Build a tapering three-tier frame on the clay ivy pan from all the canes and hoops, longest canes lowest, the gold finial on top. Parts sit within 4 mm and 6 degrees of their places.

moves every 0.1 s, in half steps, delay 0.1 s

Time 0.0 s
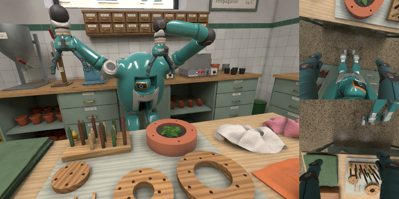C518 R405512421499600500596501529126t500425646i512574647m488574647e369468485 L514523448500600500404500471126t500575645i512426647m488426647e583478472

hold
R500494500e503490505 L500494500
R498478502498500500500e509468514 L498478502498500500500e498502492
R499460504e511446520 L499460504e496496491
R499448504498500498500e510436518 L500448502498500498500e493480497
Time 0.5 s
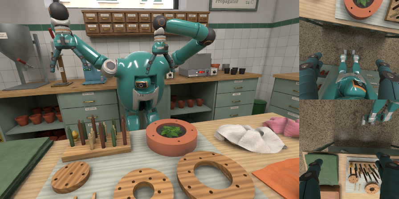C518 R405507422499600498596501529126t500425646i512574647m488574647e371462488 L514518449500600499404500471126t500575645i512426647m488426647e583478471

R498442502498500498500e510434516 L500442502e489468505
R498448502e509438512 L498448502e492466508
R498454502e506444509 L498454502498500500500e493464514
R498462502e504448507 L500464500e494466518
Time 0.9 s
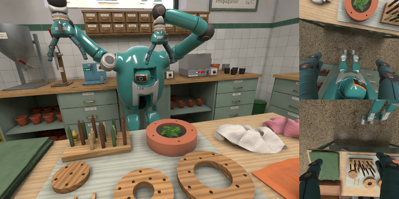C518 R404495423500600497596501529126t500425646i512574647m488574647e373448491 L514505449501600498404500471126t500575645i512426647m488426647e581470473

R500464500e506446509 L500464500e492468518
R500468498e514442507 L502466498502500500500e490472521
R501480494502500500500e521440503 L501480496504500501500e489478523
R502498491504500501500e526454496 L503502493504500501500e493496516
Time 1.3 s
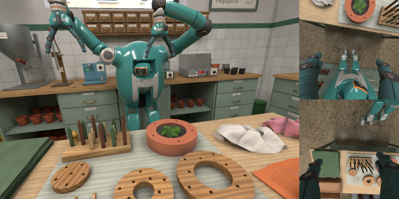C518 R404488422500600498596501529126t500425646i512574647m488574647e376435492 L514498449501600499404500471126t500575645i512426647m488426647e579463478

R502510491e517480494 L503510493e497508505
hold
L500496500500500500500
L498492502
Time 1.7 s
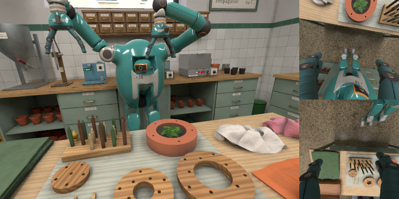C518 R405489421499600500596501529126t500425646i512574647m488574647e379433491 L514500448500600501404501471126t500575645i512426647m488426647e578465478

Rt500501500i500499500m500499500
R500496502t500510500i500490500m500490500 L515498505e515492511
R500494500t500512500i500488500m500488500e494506499 L538500512e535482529
Rt500511499i500489499m500489499e491506498 L562498521e555470551
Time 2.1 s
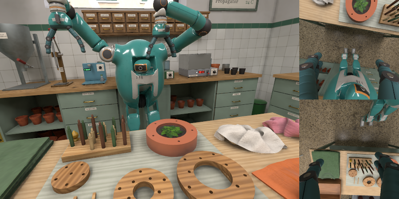C518 R405489421499600500596501529115t500433646i512565647m488565647e378433491 L518500449500600501404501471126t500575645i512426647m488426647e582463481

R500494502t500508499i500490499m500490499 L582496527e568476565
Rt500506500i500489500m500489500 L595498530e573496568
Rt500506500i500488500m500488500 L599502531e571510568
Rt500506500i500488500m500488500 L599496529
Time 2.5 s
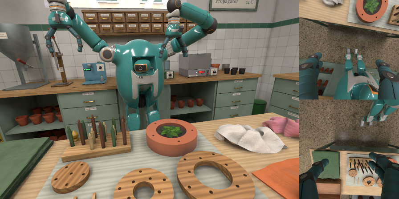C518 R405488421499600500596501529093t500442646i512552647m488552647e377434491 L538500455500600500404500471126t500575645i512426647m488426647e597461496

Rt500507500i500488500m500488500 L599500529
Rt500508500i500488500m500488500 L597500532
Rt500508500i500488500m500488500 L597498532
Rt500509500i500488500m500488500 L599498529
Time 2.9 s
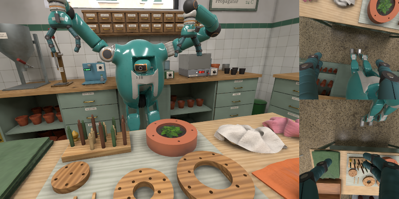C518 R405488421499600500596501529070t500451646i512538647m488538647e377434491 L559500462500600500404500471126t500575645i512426647m488426647e609464513

Rt500509500i500488500m500488500 L599500529
Rt500509500i500488500m500488500 L595500530500500498500
Rt500511500i500488500m500488500 L592498529e519502574
Rt500512500i500490500m500490500 L575498524e509494559
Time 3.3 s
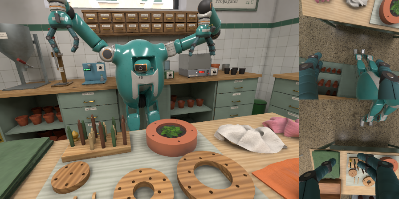C518 R405488421499600500596501529045t500462646i512524647m488524647e377434491 L581500469500600500404500471126t500575645i512426647m488426647e615466530

Rt500512500i500495500m500495500 L553500517e505496540
Rt500512500i500496500m500496500 L528500508e502500518
Rt500510500i500499500m500499500 L511500502
Rt500507498i500492498m500492498
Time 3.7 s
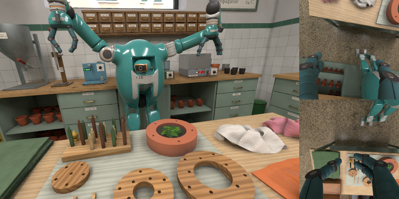C518 R405488421499600500596501529025t500476646i512518647m488518647e377434491 L588500471500600500404500471126t500575645i512426647m488426647e616466536

Rt500504500i500499500m500499500
Rt500506498i500495499m500495499
Rt500502501i500503501m500503501 B505500499
B515500496
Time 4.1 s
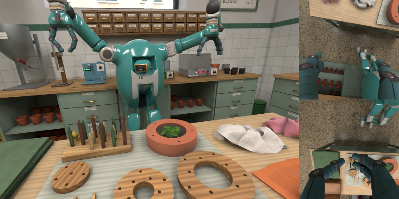C518 R405488421499600499596501529015t500482644i512514646m488514646e378434490 L588500471500600500404500471126t500575645i512426647m488426647e616466535

B528500492
B541499489
B551499487
B557499485
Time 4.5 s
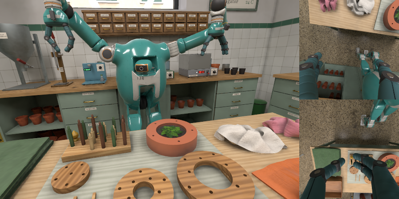C518 R406488408499600499597501526019t500482646i512517647m488517647e381434478 L591500451500600500403500474126t500575645i512426647m488426647e621466515

B560499484
B561499484
B558499485
B551499486
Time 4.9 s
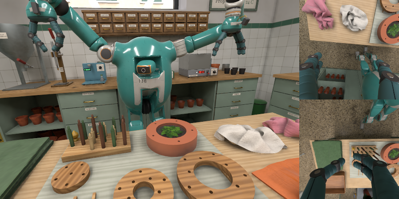C518 R407488385499600500598501521019t500482646i512517647m488517647e385434457 L594500420500600500402500479126t500575645i512426647m488426647e627466482

B542499489
B531500492
B519500495
hold
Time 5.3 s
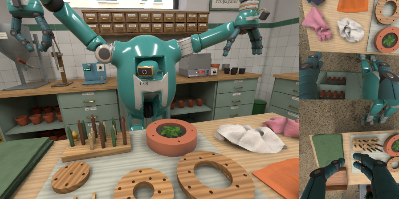C518 R407488373499600500598501519019t500482646i512517647m488517647e387434445 L595500402500600500402500481126t500575645i512426647m488426647e629466464

hold
hold
hold
hold
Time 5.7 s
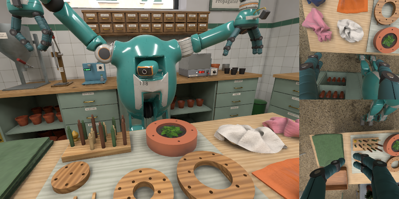C518 R407488374499600499598501519019t500482646i512517647m488517647e387434446 L594500404500600500402500481126t500575645i512426647m488426647e629466465

hold
hold
hold
E502504
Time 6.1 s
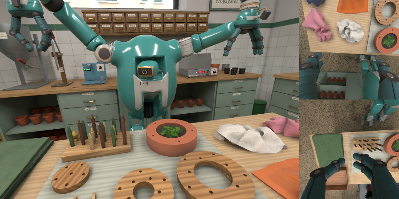C518 R407488374499600500598501519019t500482646i512517647m488517647e387434445 L594500403500600500402500481126t500575645i512426647m488426647e629466464

E512522
E526546
E536563
E534561
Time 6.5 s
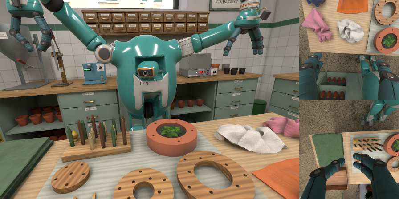C518 R407488373499600500598501519019t500482646i512517647m488517647e387434445 L594500403500600500402500481126t500575645i512426647m488426647e629466464

hold
hold
hold
hold
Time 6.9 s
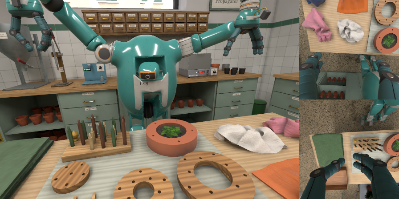C518 R407488373499600500598501519019t500482646i512517647m488517647e387434445 L594500403500600500402500481126t500575645i512426647m488426647e629466464

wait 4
R498502500
R492504501500498498500
R484508503499494496500
R479512506499492494500
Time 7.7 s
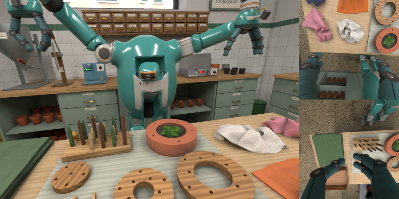C518 R406489374500600499598500520019t500482646i512517647m488517647e385435446 L595500403500600500402500481126t500575645i512426647m488426647e629466464

R477518506499490494500
R475526506499486492500
R477532506498482490500
R480540503498478488500
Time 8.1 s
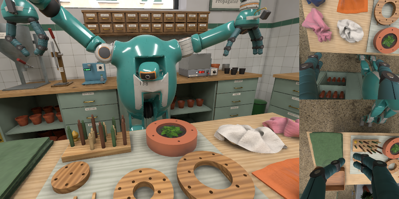C518 R400493375506600499596495529019t500482646i512517647m488517647e377442448 L594500403500600500402500481126t500575645i512426647m488426647e629466464

R486548500498474488500e457552499
R496556499498470486500e458560491
R508562497498464486500e461566484
R523566492498458488500e465570473
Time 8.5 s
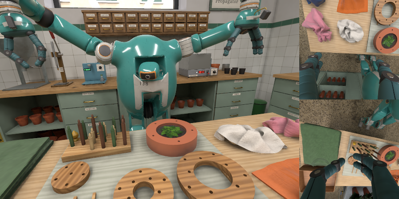C518 R398505375516599500586486549019t500482646i512517647m488517647e368455446 L594500403500600500402500481126t500575645i512426647m488426647e629466464

R541566489496452488500e473570462 L500500500
R555566487496448488500e480570451
R570564484496444488500e492566440
R585558484494438491500
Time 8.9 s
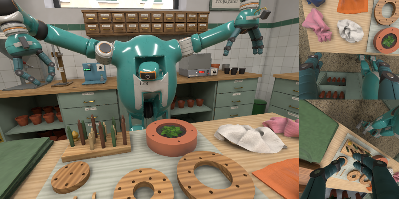C518 R408520373525597505561480577019t500482646i512517647m488517647e364471435 L594500403500600500402500481126t500575645i512426647m488426647e629466464

R593548487491436493500e514554429 Le500500500
R600544493489434496500e526540425
R605534497487432496500e536530423
R603524499486432498500e544520424
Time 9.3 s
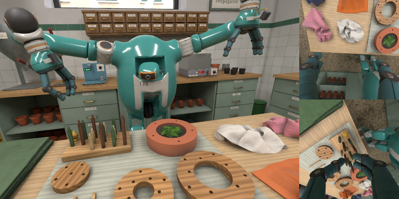C518 R429530370524596512515484598019t500482646i512517647m488517647e369480419 L594500403500600500402500481126t500575645i512426647m488426647e629465465

R600524506488432502500e552514422
R594516507487434504500e557502428
R587510510485438507500e557492438
R575508514485444509500e558488446
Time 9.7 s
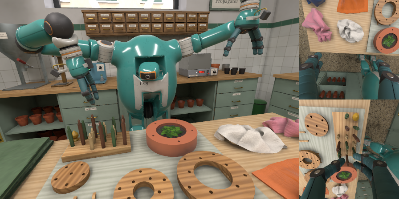C518 R451535371515598513464493593019t500482646i512517647m488517647e381481402 L594500403500600500402500481126t500575645i512426647m488426647e629466464

R565504515487448508500e555482454
R557504515489452508500e552480461
R547504513489458508500e547482468
R536502510489466508500e541482477
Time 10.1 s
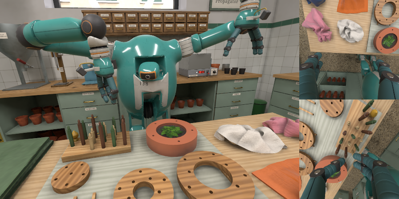C518 R464536374504600507431497573019t500482646i512517647m488517647e393477393 L594500403500600500402500481126t500575645i512426647m488426647e629466464

R528502510491474508500e532484483
R519500507495480505500e524488488
R511502504498488502500e513494494
R504498501498494500500
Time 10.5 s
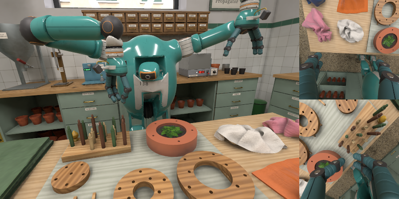C518 R470536375498600502419497559019t500482646i512517647m488517647e399475391 L594500403500600500402500481126t500575645i512426647m488426647e629466464

hold
hold
hold
R500504498
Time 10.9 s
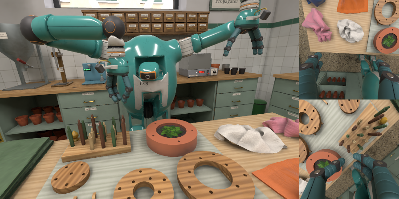C518 R470536375498600501418498558019t500482646i512517647m488517647e399475391 L594500403500600500402500481126t500575645i512426647m488426647e629466464

R502526498
R502548498
R502554498
R502546500
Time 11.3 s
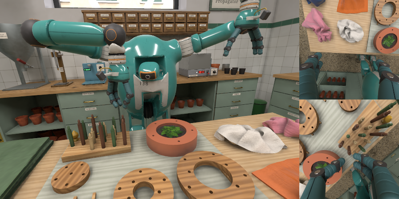C518 R470545375498600502418497558019t500482646i512517647m488517647e399479389 L594500403500600500402500481126t500575645i512426647m488426647e629466464

R500528500
hold
hold
hold
hold
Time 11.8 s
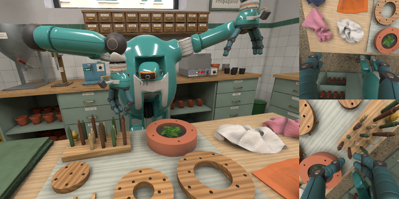C518 R470548375498600501418498558019t500482646i512517647m488517647e399481389 L594500403500600500402500481126t500575645i512426647m488426647e629466465

R502518500
R502536500
R500546500
R500546500
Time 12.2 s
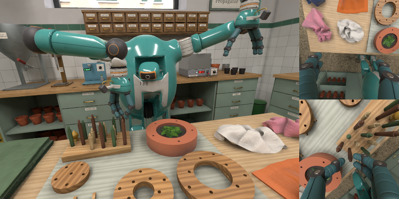C518 R471555375498600501418497558019t500482646i512517647m488517647e400484388 L594500403500600500402500481126t500575645i512426647m488426647e629466464

R500542502
R500534500
R500518500
R500506500
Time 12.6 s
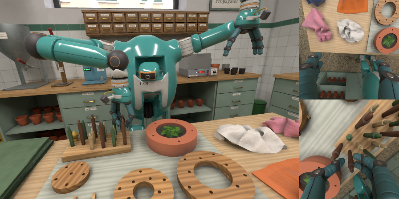C518 R471562375498600501418497558019t500482646i512517647m488517647e401488388 L594500403500600500402500481126t500575645i512426647m488426647e629466464

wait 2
Rt500505500i500496500m500496500
Ri500495500m500495500
Rt500506500i500495500m500495500
Rt500506500i500495500m500495500
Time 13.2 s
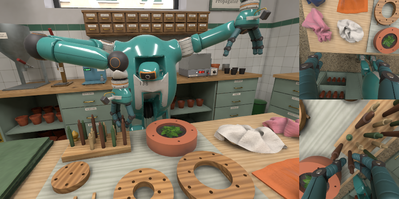C518 R471562375498600501418498558010t500486646i512513647m488513647e401488388 L594500403500600500402500481126t500575645i512426647m488426647e629466464

Rt500505500i500495500m500495500
Rt500506500i500494500m500494500
Rt500500499i500499500m500494500
Rt500502499i500498499m500496499
Rt500506498i500496498m500496498
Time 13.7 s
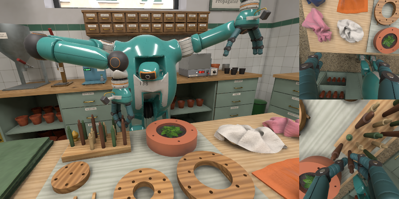C518 R471562375498600501418498558004t500489646i512510647m488510648e401488388 L594500403500600500402500481126t500575645i512426647m488426647e629466464

Rm500498498
R500498500t500506498
R500484500
R500468500
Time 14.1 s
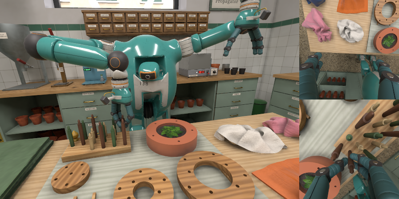C518 R471561375498600501418497558003t500490646i512510647m488510647e400488388 L594500403500600500402500481126t500575645i512426647m488426647e629466464

R504456499e502470502
R512450500500502500500
R540452499502508502500
R569462501502512502500
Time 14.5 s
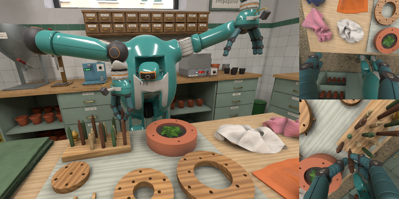C518 R473552375498600501419498559003t500490646i512510647m488510647e404482387 L594500403500600500402500481126t500575645i512426647m488426647e629465464

R589476501500516500500
R602488501500518500500
R604494501500518500500
R604496501500518500500
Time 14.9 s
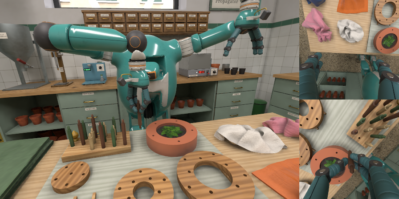C518 R493547375498600502427497568003t500490646i512510647m488510647e424482380 L594500403500600500402500481126t500575645i512426647m488426647e629466464

R604494501500518500500
R604494501500518500500
R604496501500518500500
R602496501500518500500
